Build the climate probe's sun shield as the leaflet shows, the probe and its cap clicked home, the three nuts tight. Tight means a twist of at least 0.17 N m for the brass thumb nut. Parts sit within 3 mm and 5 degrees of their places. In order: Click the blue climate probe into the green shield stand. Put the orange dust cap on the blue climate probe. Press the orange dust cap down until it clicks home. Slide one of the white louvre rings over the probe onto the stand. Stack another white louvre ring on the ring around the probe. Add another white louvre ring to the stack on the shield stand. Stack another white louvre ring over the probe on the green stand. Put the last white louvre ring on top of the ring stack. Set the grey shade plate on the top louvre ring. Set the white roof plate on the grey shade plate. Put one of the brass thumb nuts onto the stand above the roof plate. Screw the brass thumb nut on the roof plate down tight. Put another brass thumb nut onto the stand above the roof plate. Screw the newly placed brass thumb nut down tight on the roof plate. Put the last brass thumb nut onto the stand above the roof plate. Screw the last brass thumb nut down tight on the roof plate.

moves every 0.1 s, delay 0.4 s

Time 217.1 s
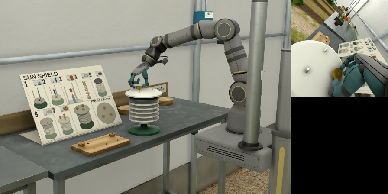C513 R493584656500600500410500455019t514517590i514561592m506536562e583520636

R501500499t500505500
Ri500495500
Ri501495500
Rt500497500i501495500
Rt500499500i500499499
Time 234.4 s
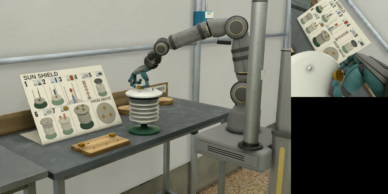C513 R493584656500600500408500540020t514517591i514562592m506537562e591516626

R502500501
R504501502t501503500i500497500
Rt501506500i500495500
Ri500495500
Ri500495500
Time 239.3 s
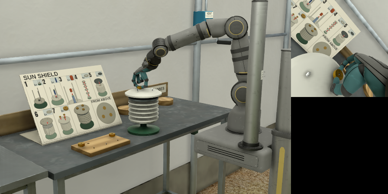C513 R494584657499600501432498573011t514523591i515555593m506538552e589516625

R500500501500486499500t505512495i501488494
R500500501500488500500t501504498i500496498
Rt498500500i500501500
Rt498498500i501502500
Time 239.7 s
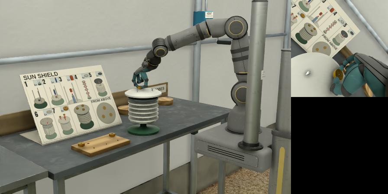C513 R494584657499600501430499571011t515523591i515555592m506538552e589516625

R500500501500500500500i501502500
Rt499497500i500502500
R500500501t499494501i499506500m500500502
Rt500495500i499505499m500499505
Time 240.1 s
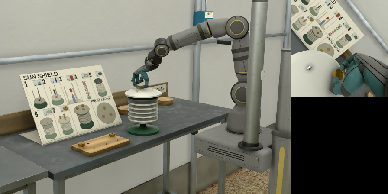C513 R494584657499600501423499563013t514521591i515556593m506538552e590516625

Rt500499499
Rm500500505
Rm500500505
hold
Rm500499503
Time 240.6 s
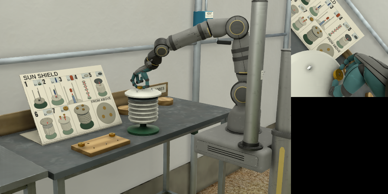C513 R494584657499600501422499563021t513516591i514562592m506537556e590516625

hold
hold
R500490501499499500500
R500480500499498500500t500498501i499501500
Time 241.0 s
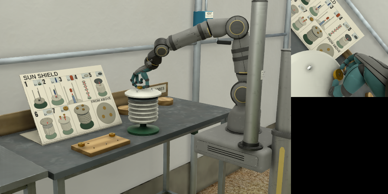C513 R494584657499600501422499563019t513517590i514562592m506536562e590516625

R498469498500498500500
R494466493501499501500t500498500
R485467482
R477474471501500502500
R469485460502501502500
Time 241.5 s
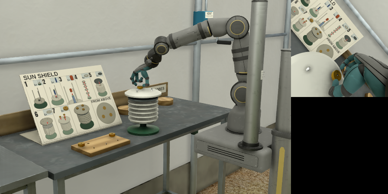C513 R494580657499600501422499562020t513517591i514562592m506536562e592516625

R465496454502501503500
R465509451501501502500
R468520452501501502500
R472531455500502501500
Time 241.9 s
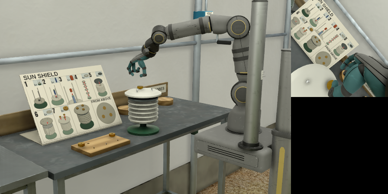C513 R487568647497600502422496562022t513515590i513563592m506536562e588517625

R476540459
R482548466499501500500
R486553472499501499500
R491557479498501499500
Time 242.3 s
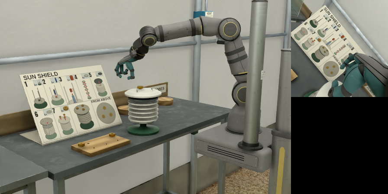C513 R476573631496600504423494563022t513515590i513563592m506536562e576520624

R493560484498501498500
R496559491497501498500
R498555494497501498500
R499544498498501498500
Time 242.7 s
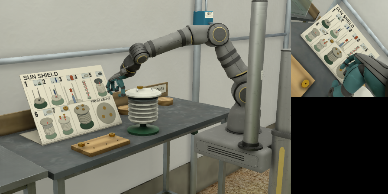C513 R469590619497600503424495565022t513515590i513563592m506536562e565526621

R500532499
R500517501
R501506501499500500500
hold
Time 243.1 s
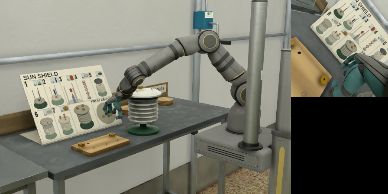C513 R468612615499600500425499566022t513515590i513563592m506536562e557532620

hold
hold
R498504503
R497509506
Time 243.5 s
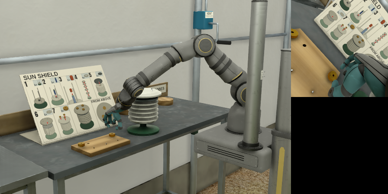C513 R468618614500600500425500566022t513515590i513563592m506536562e556534619

R497513506
R499513504
R500513501
R500512501
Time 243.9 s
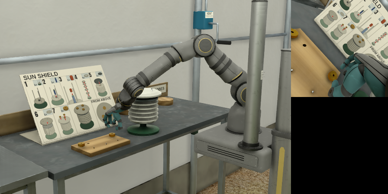C513 R467619615500600500425501566022t513515590i513563592m506536562e555535619

hold
R500503501
hold
hold
